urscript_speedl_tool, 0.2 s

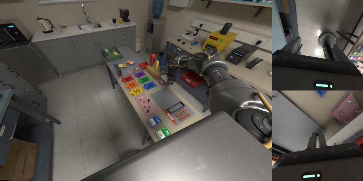R 305 656 604, 0 100 0, 13 0 99, 10. L -549 265 155, 0 100 0, 92 0 39, 110. Base. Camera 702, 0 77 64, 100 0 0

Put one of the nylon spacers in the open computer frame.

speedl(in_tool([0.000, 0.001, 0.003, 0.00, 0.00, 0.00]), a=5) # right
rq_move(237) # right
speedl(in_tool([0.000, 0.000, 0.000, 0.00, 0.00, 0.00]), a=5) # left
rq_move(0) # left
set_base([0.000, 0.000, 0.00])
